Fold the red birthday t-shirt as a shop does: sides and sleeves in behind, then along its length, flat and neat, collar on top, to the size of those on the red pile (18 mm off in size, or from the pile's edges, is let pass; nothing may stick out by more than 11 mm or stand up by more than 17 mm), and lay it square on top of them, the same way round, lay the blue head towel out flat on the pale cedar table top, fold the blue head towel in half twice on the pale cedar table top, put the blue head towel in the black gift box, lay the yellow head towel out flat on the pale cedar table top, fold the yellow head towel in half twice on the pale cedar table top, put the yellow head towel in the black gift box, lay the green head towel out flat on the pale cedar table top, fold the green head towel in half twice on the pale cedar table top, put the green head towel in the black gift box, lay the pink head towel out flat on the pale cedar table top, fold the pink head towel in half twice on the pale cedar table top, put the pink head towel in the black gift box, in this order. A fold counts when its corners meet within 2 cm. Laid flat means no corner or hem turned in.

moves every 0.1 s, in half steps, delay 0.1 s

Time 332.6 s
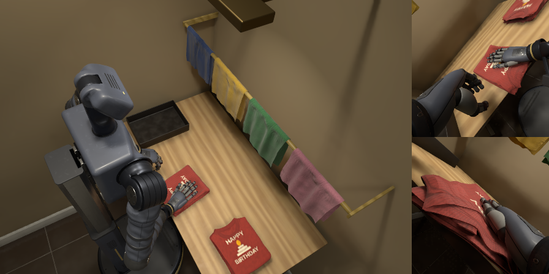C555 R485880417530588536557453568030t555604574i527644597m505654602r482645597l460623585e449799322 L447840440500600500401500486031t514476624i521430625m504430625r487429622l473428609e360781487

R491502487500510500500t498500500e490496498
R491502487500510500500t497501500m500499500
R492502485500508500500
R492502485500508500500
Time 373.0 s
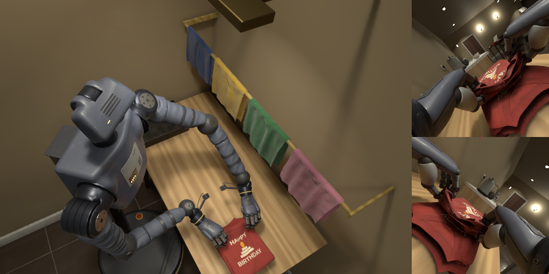C555 R533849353542584466566445448005t513539623i521558625m504559625r487553622l473555609e433804333 L563849370510584446483555582003t517460622i521442625m504443625r488448622l473445609e514770456

R497504505500502500500 L497504505
R495504506e508498497 L497504507
R494506508e512498493 L495506511
R496508509e513498495 L495508511501502498500
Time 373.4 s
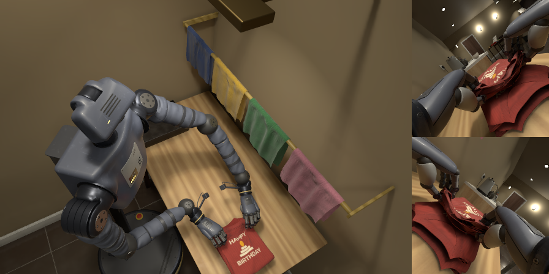C555 R532850354542584465565445447005t513539623i521558625m504559625r487553622l473555609e435804333 L563850372510584446484555582003t517460622i521442625m504443625r488448622l473445609e514771457

R495510511500502500500e511498501 L495508511
R495508511e511498501 L495510511
R495508511e512498499 L495510511
R493510510e512498499 L495510511500502500500
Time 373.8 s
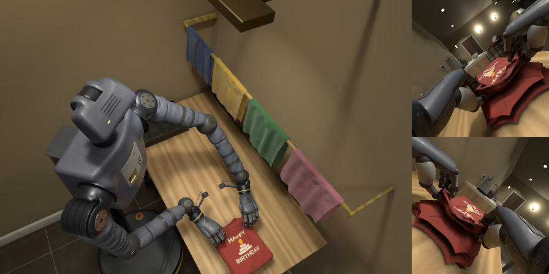C555 R531851356542584465564445447005t513539623i521558625m504559625r487553622l473555609e437804333 L562852374510584446485555582003t517461623i521441625m504443625r488448622l473445609e513771457

R494512508e510498498 L496510509
R495510506502500501500e510498498 L495510506t500488496
R497508505e511498496 L496508505
Re511498496 L498506504
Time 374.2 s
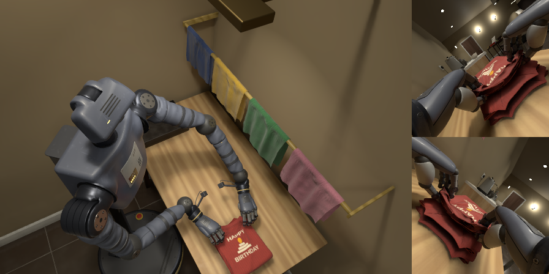C555 R530853357542584465564445447006t514538623i521558625m504560625r487554622l473555609e439803332 L561853375510584446486555582004t517461623i521441625m504443625r488448622l473445609e512772457

R499506502m500494498 Li499510497m501505499l500501500
hold
hold
Lt500486495r500501500
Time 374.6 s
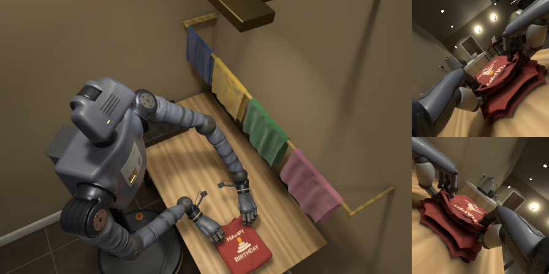C555 R530853358542584465564445447006t514538623i521558625m504560625r487554622l473555609e440803332 L561853376510584446486555582004t517462623i520441625m504443625r488448622l472446609e512772457

hold
hold
Li500511497m500505498l500501500
hold
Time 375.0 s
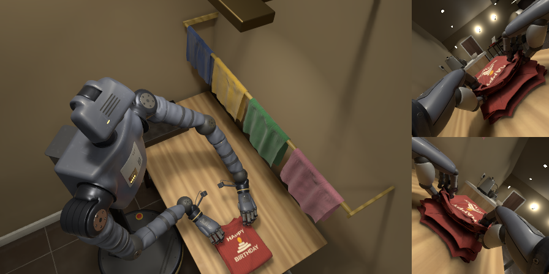C555 R530853358542584465564445447006t514538623i521558625m504560625r487554622l473555609e440803332 L561853376510584446486555582004t517461623i520441626m504443625r488448622l472446609e512772457

R500504500
R501504498t503514495 L499502497t499487495i500510496
R504502497t503513495m500495498 L500500496t499492498i500507498m500503499r500498500l500497500
R504500495t503512496i499492497 L501500494t498501500i500500499m500498500r500493500l501494500
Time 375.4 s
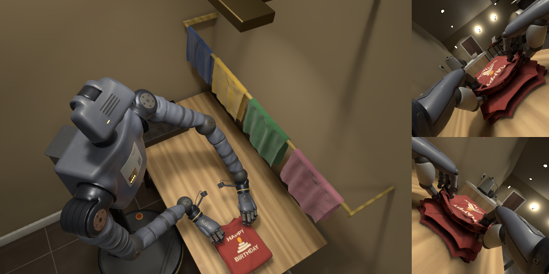C555 R530853358542584465564445447006t514538623i521558625m504559625r487553622l473555609e440803331 L561853375510584446486555582004t517462624i521442626m504444625r488448622l472446609e512772457

R505500494t502506498i499496499m500497499r500502500l500503500 L499500493502500501500t498504501i500498500m500497500r500492500l500493500
R505500494t502497500i500502500m500502500r500508500l500507500 L499498493t497507500i500495499m500494500r500491500l500491500
R505498494t501493501i500504500m500503500r501509500l499509500 L501496494t498507500m500494500
R505496494t501491501i500507500m500507500r501511500l499510500 L501496494t498510500i500494500m500494500r500494500l500493500
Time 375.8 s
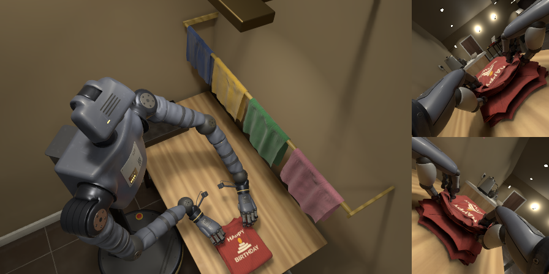C555 R531853357542584465565446447011t514535624i521560625m504561625r487560622l473561609e440803331 L561853374510584447485554583014t515467624i521438625m504438625r488438621l473436609e513772457

R504496495t501491501i500507500m500506500l500507500 L501496494t499509500i500496500
R504496497t501490500i500507500m500506500r500506500l501507500 L500496496t499510500i500496500m500496500r500494500l500494500
R503496499t501490500i500504500 L501496498t500509500r500496500l500496500
R503496499t500489500i500504500m500504500r500505500l500505500 L501496498500498500500t500510500i500496500m500495500r500495500l500495500
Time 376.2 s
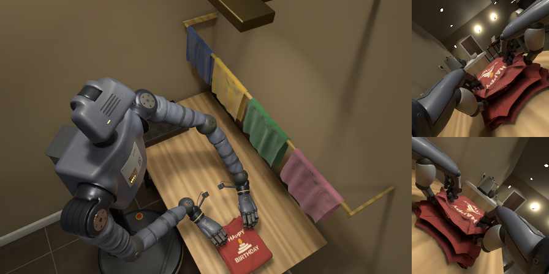C555 R532852356542584466565446446027t515526624i521568625m504568625r488568622l473570609e441803330 L561852373510584447485554583028t514476624i521433625m504433625r488432622l473430609e513771457

R500496500t500491500 L500496500
R500496500t500490500i500505500m500505500r500505500l500505500 Lt500509500i500495500m500495500r500495500l500495500
R497498501t500492500 L499496502t501507501
R497496501t500491500i500505500m500505500r500505500l500505500 L499496502t501508500i500494500m500495500r500495500l500495500
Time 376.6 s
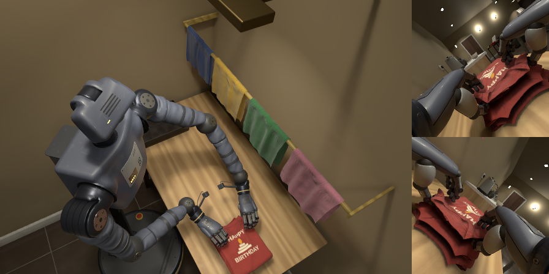C555 R532851356542584465565446446040t516517624i521573625m504573625r488573622l473575609e440803330 L561851373510584447485554583041t514484624i521428625m504427625r488427622l472425609e513771458

R496496503t500492500 L500496504t501506500
R496496503t500491500i500505500m500505500r500505500l500505500 L500498504t501507500i500495500m500495500r500495500l500495500
R496498503 L499496506
R493498506t499493500i500504500m500504500r500504500l500504500 L497496507t500506500i500496500m500496500r500495500l500495500
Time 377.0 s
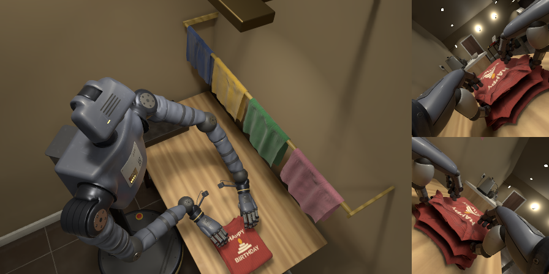C555 R531850356542584466565446446051t516511624i521577625m504577625r488578622l472580609e440803330 L561850374510584447485554583051t515489624i521423625m504423625r488422622l472420610e513770459

R488498512l500503500 L497498516t500504500r500497500
R482498516t499493500i500504500m500504500r500504500l500504500 L495498524t500504500i500496500m500496500r500496500l500496500
R477498520t499495500 L495496531
R475496521499500502500t500495500i500504500m500504500r500504500l500503500 L495496531t499504500i500497500m500496500r500497500l500497500
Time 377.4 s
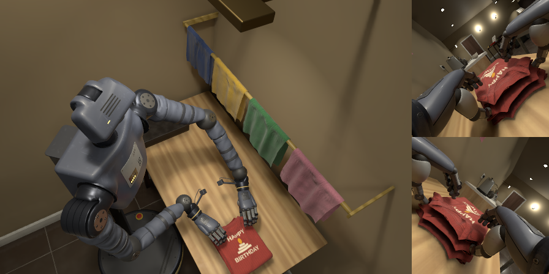C555 R528850359542584466565446446062t515505624i521582625m504582625r488583622l472585609e438804331 L560849379510584447485554583061t516494624i521418625m504418625r488417622l472415610e512769464

R478494518501500503500t500502500i500502500r500502500e493502506 L495494529502500501500t499498500r500498500
R480494515503500504500t500505500e493502501 L495492524505500503500t500496500
R482490514506502507500 L496490522508500502500
R482486514507500508500 L497488521510502502500
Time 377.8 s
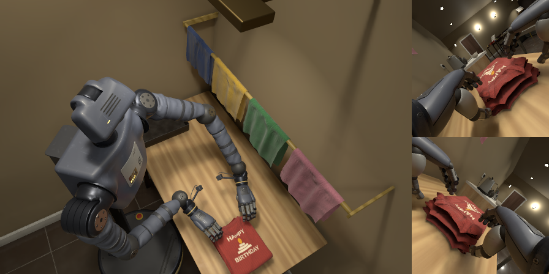C555 R523848363540585467566448446062t515507624i521584625m504585625r488585622l472587609e436804332 L559848384509586449484552584061t515492624i521416625m504415625r488416622l472413609e512767468

R485482513507500508500 L495482520510502502500
R484484510506500507500 L496482518510500502500
R487484509506500507500 L497484516510500502500
R489486508504500506500 L499484513508500502500
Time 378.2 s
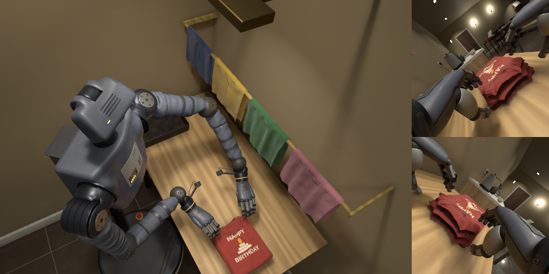C555 R520845366535589471569455443061t515509624i521584625m504585625r488585622l472587609e433804333 L558845389508589455484545588060t515491624i521416625m504415625r488415622l472413610e513761473

R495488506505500504500 L498488508506500501500
R496492505 L498494504
L499498502
hold
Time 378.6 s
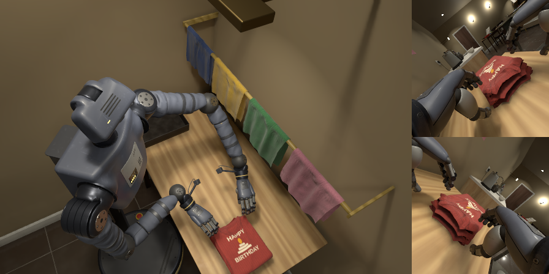C555 R518843367532591473570458442061t515509624i521584625m504585625r488585622l472587609e432805333 L558843390507591459483542589060t515491624i521416625m504415625r488415622l472413610e514757475

hold
R497496496498498499500m500499500 L501496498
R492490494497494496500t500502500i500499500m501500500r500499500l500499500 L499492497502498501500i500499500
R485482489494490493500m500499500 L500488496
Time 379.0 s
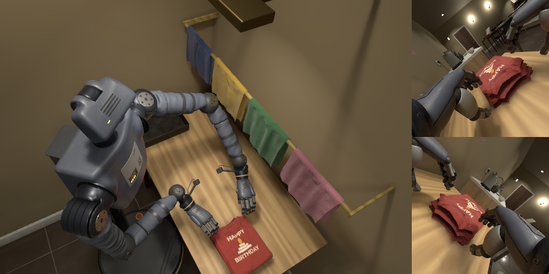C555 R518842366534590473571457444060t515509624i521584625m504584625r488584622l472587609e431805331 L558842390507591459483542589060t515491624i521416625m504415625r488415622l472413610e515756476

R481478484493488490500r500498500l500498500 L498486495503496499500r500499500
R478472476493486488500t500506500i500497500m500498500 L497482492503496499500
R475468473492482485500t500502500i500498500m500497500r500498500l500498500e479496435 L499480493504496502500t500501500i500499500m500499500
R474464470490482484500t500505500i500497500m500499500 L498480490504496502500
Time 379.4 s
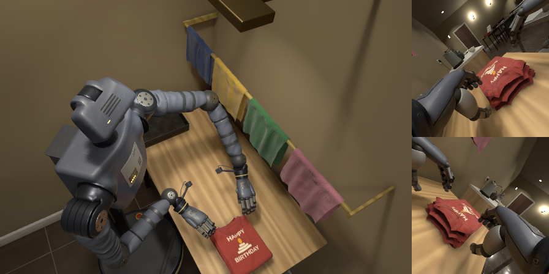C555 R514836362545585472572447454054t515513624i521581625m504582625r488583622l472584609e427805321 L558839389508592461480540590061t515491624i521415625m504415625r487415622l472413610e515753477

R475464468490482484500t500500501i500499500m500498500r500498500l500498500 L497480488504496500500r500499500l500499500
R476464467492480485500l500499500 L499480488503496499500
R474466466492480485500t500499500m501500500l500499500 L498482490502496501500
R476466462492482483500i500499500m500499500 L498484490502496501500
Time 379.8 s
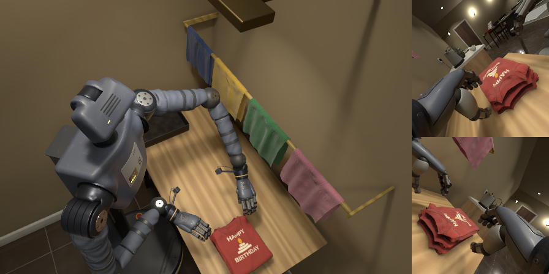C555 R509829356556578474571438467052t515513625i521580625m504581625r488581622l472583609e423803309 L557835387509593463478538590062t515492624i521415625m504415625r487414622l472412609e516751478

R477464460495482482500r500499500l500499500 L497484488502496501500
R476464456497480483500t501505500i500497500m500498500 L498484486502494501500
R478464452494480484500t500502500i500498500m500498500r500498500l500499500 L498484486502494501500
R480464449494482484500t500505500i500497500e485450418 L498486486504496500500
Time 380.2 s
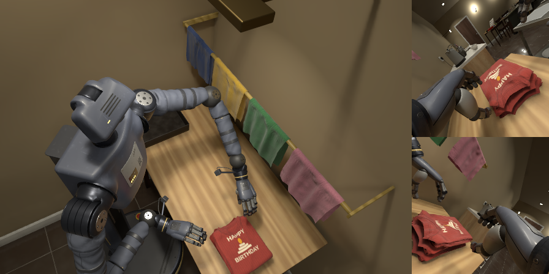C555 R504820346570569480566427481047t515516624i521578625m504579625r488580622l472582609e416794289 L557831384510593465474536589062t515492624i521415625m504415625r487414622l472412610e517748478

R481464447497482483500t500499500i500499500l500499500 L498486486504496502500
R483466450496484485500t500499500m500499500 L498488486502496501500
R486472458497486488500i500501500 L497492488
R490478469498490490500 L500492491500498500500
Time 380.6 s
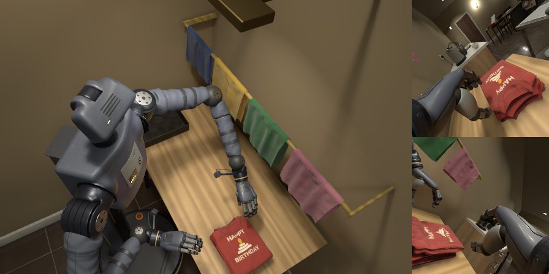C555 R501812336579560488559420491047t515516624i521577625m504578625r488579622l472581609e413783274 L556829381510594467471534589062t515492624i521415625m504415625r487414622l472412610e518746477

R492486479499492493500 L500494496500498500500
R496494489 L499498497
R500498496
hold
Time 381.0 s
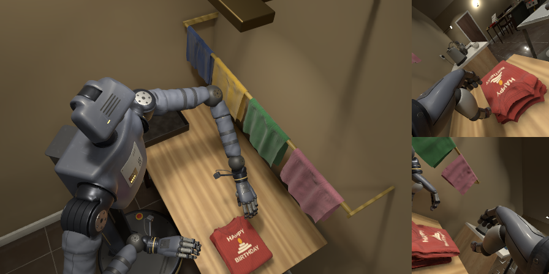C555 R500810333581558491557418493047t515516624i521578625m504578625r488579622l472581609e412779270 L556828380511594467471534589062t515492624i521415625m504415625r487414622l472412610e519746476

hold
Lt500500501i500499500l500499499
Lt515492502i500490499m500496501r500499500
Lt543469494i502470493m500481501r499490500l499497499
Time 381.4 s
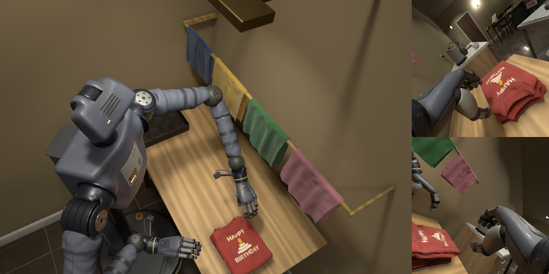C555 R500810333581558490557418493047t515516624i521578625m504578625r488579622l472581609e412779270 L556828380511594467471534589063t518491625i521412625m504414625r487414622l472411609e519746476

Lt554445477i504458485m500457495r498468495l496491497
Lt537429460i505456475m501448485r497458488l492478488
Lt501432455i503474481m501459481r496456478l490472480
Li502486487m501480487r497473481l493479484
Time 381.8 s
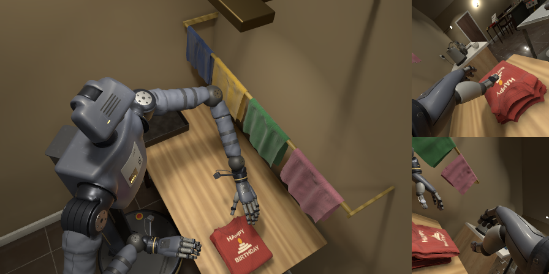C555 R500810333581558490557418493047t515516624i521578625m504578625r488579622l472581609e412779270 L556828380511594467471534589042t573418589i526363603m504359614r484370610l464390598e519746476

Lt485479486i501494494m500490491r498487488
Lt492493495m500492492r499495495l498496495
Lt496498499m500494494l499497496
L497506505t497499500
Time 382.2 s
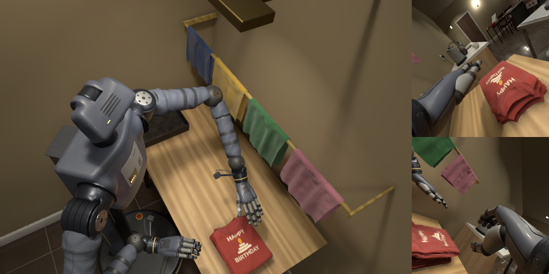C555 R500810333581558490557418493047t515516624i521578625m504578625r488579622l472581609e412779270 L556828380511594467471534589029t557396574i527357597m504347603r482355598l461380589e519746476

L494512513
L491520520498500499500
L488526525496500498500
L488536530495500497500
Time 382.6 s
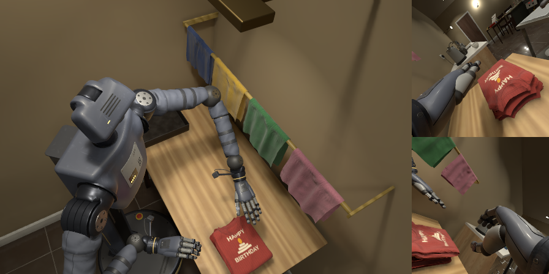C555 R500810333581558490557418493047t515516624i521578625m504578625r488579622l472581609e412779270 L554832384511594466471535589030t556396574i527356597m504346602r482355598l461379588e515750480

L487542532495500497500
L487546532496500498500l500501501
L487546527496500500500l499498497
R500500500 L488548525494498499500
